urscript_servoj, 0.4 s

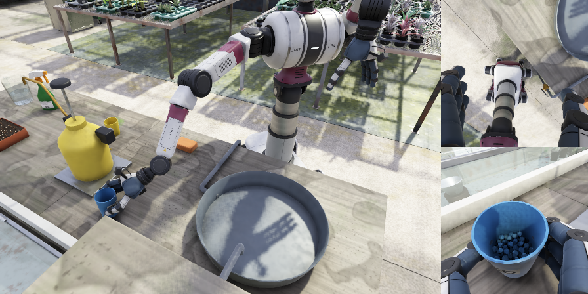R joints 81 57 22 44 -136 -36 -132, 439 -903 54, 16 -89 -42, -98 -17 0, 54, tips 0 -40 145, 23 30 146, 0 32 147, -23 33 147. L joints 153 -10 39 82 -10 -71 132, 459 -41 404, 0 0 -100, 0 -100 0, 126, tips 0 76 145, 23 -74 147, 0 -74 147, -23 -74 147. Torso joints 292. Camera 1152 -697 811, -75 22 -63, 28 96 0
servoj([1.4162, 1.0028, 0.3757, 0.7712, -2.3703, -0.6369, -2.3096]) # right
rq_move(145) # right
set_thumb([0.000, -0.040, 0.145]) # right
set_index([0.023, 0.030, 0.146]) # right
set_middle([0.000, 0.032, 0.147]) # right
set_ring([-0.023, 0.033, 0.147]) # right
servoj([2.6728, -0.1707, 0.6807, 1.4343, -0.1826, -1.2362, 2.3124]) # left
rq_move(0) # left
set_thumb([0.000, 0.076, 0.145]) # left
set_index([0.023, -0.074, 0.147]) # left
set_middle([0.000, -0.074, 0.147]) # left
set_ring([-0.023, -0.074, 0.147]) # left
set_torso([0.292])

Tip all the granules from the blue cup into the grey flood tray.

servoj([1.8377, 1.1362, 0.2943, 1.0857, -2.4801, -0.8241, -2.4548]) # right
rq_move(175) # right
set_thumb([0.000, -0.029, 0.144]) # right
set_index([0.023, 0.025, 0.145]) # right
set_middle([0.000, 0.025, 0.146]) # right
set_ring([-0.023, 0.025, 0.146]) # right
servoj([2.6716, -0.1707, 0.6802, 1.4350, -0.1830, -1.2347, 2.3123]) # left
